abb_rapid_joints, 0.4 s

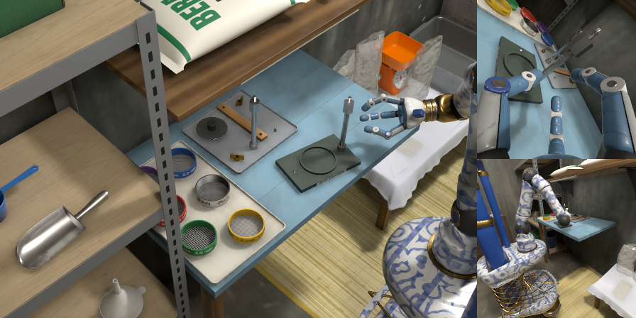R joints 37 16 -17 135 81 94 -78, 432 -60 888, 69 72 -11, 71 -64 29, 46, tips 0 -31 147, 27 15 147, -27 16 147. Torso joints 299. Base. Camera -151 1088 2091, 45 -50 -74, -74 -67 0
MoveAbsJ [36.9,16.0,-16.9,134.8,81.3,94.0,-78.2], vmax, fine, tool0;
g_MoveTo 46.3;
Set_thumb [0.0,-30.9,146.9];
Set_index [26.9,15.4,146.7];
Set_middle [-27.5,15.6,146.8];
Set_torso [298.8];
Set_base [0.0,0.0,0.0];

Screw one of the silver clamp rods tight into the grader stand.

MoveAbsJ [31.8,2.0,-16.2,129.0,67.9,78.1,-98.8], vmax, fine, tool0;
g_MoveTo 46.4;
Set_index [27.1,15.1,146.8];
Set_middle [-27.5,15.3,146.9];
Set_base [-0.1,-0.2,0.0];
